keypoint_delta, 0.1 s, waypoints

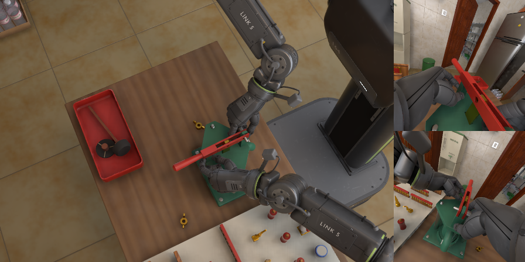R 88 959 390, 11 94 -33, -92 -3 -39, 0, tips 12 37 102, 12 60 102, 6 38 53, -9 36 47, -18 35 43. L 9 959 342, -35 50 79, 92 1 40, 0, tips 10 -38 102, 13 -58 103, 5 -38 52, -9 -36 47, -18 -35 43. Base. Camera 1148, -2 92 39, 100 3 0

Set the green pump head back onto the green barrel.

R498496498501501502501502501t505532478i512447460m500500500r501499500l500500500 L500497498500499500500499500t507466475i513551458m500500500r500500500l500500500 B500500500
